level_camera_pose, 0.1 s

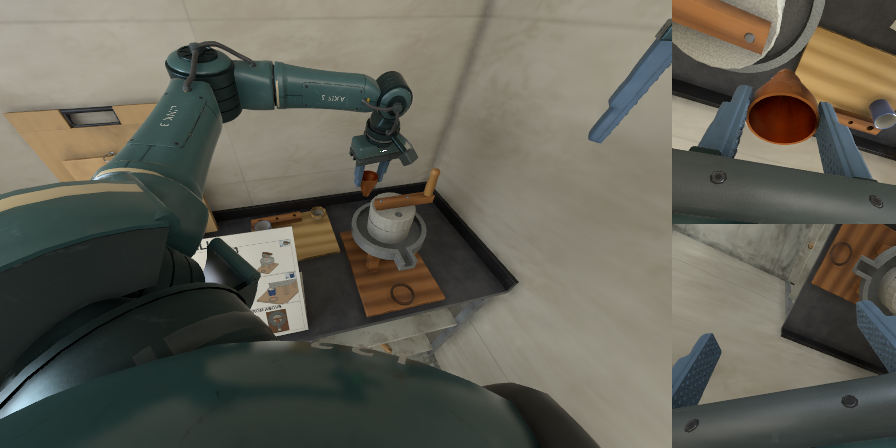R 294 82 171, 0 100 0, -77 0 63, 110. L 84 326 491, -8 98 20, -93 0 -36, 51. Base. Head 39 45. Camera 654, 0 71 71, 100 0 0
R574521293500600500423500563110 L521582373492598520407500464051 B500500500 E500500

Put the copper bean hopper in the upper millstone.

L535581368494598520404500472048
